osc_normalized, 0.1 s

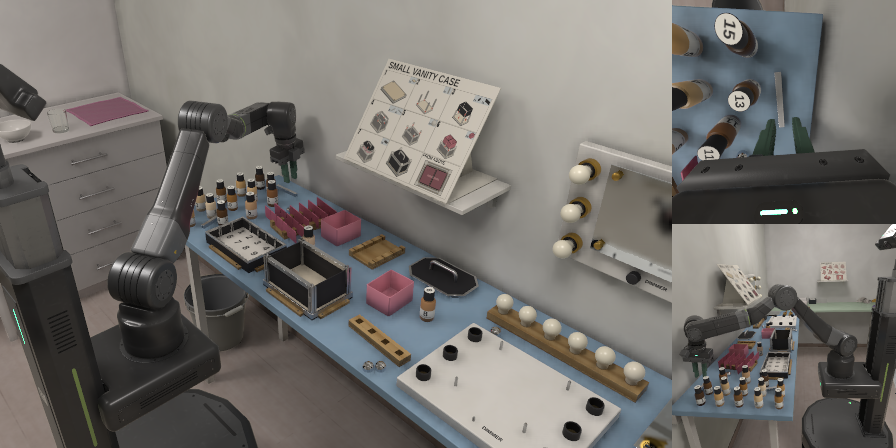R 723 264 63, 10 1 -100, 99 7 10, 23. Base. Camera -386 -1127 908, 60 63 -50, 73 -69 0

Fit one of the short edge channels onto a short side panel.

[0.004, -0.003, -0.003, 0.000, 0.000, 0.000, 0.58, 0.000, 0.000, 0.000]
